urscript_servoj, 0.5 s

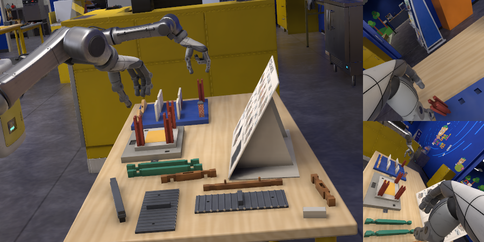R joints 43 89 -12 119 116 -60 -9, 556 -308 240, 16 23 -96, 55 79 28, 40, tips 14 23 134, 25 79 135, 6 79 136, -11 80 131. L joints 79 74 -70 72 90 -58 13, 774 520 140, 0 -1 -100, -100 7 0, 32, tips 13 -18 134, 16 -84 136, 7 -47 80, -11 -44 71. Torso joints 526. Base. Camera 678 -1637 536, 0 96 -27, 99 -3 -11
servoj([0.7517, 1.5465, -0.2111, 2.0828, 2.0214, -1.0530, -0.1608]) # right
rq_move(157) # right
set_thumb([0.014, 0.023, 0.134]) # right
set_index([0.025, 0.079, 0.135]) # right
set_middle([0.006, 0.079, 0.136]) # right
set_ring([-0.011, 0.080, 0.131]) # right
servoj([1.3771, 1.2978, -1.2168, 1.2521, 1.5774, -1.0106, 0.2253]) # left
rq_move(177) # left
set_thumb([0.013, -0.018, 0.134]) # left
set_index([0.016, -0.084, 0.136]) # left
set_middle([0.007, -0.047, 0.080]) # left
set_ring([-0.011, -0.044, 0.071]) # left
set_torso([0.526])
set_base([0.000, 0.000, 0.0000])

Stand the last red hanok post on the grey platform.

servoj([0.7528, 1.5455, -0.2120, 2.0821, 2.0213, -1.0539, -0.1607]) # right
rq_move(158) # right
set_thumb([0.014, 0.023, 0.135]) # right
servoj([1.3606, 1.2935, -1.2226, 1.2579, 1.5623, -0.9880, 0.2317]) # left
rq_move(182) # left
set_thumb([0.013, -0.020, 0.134]) # left
set_index([0.016, -0.081, 0.136]) # left
set_ring([-0.011, -0.043, 0.070]) # left
set_base([0.000, 0.000, -0.0001])
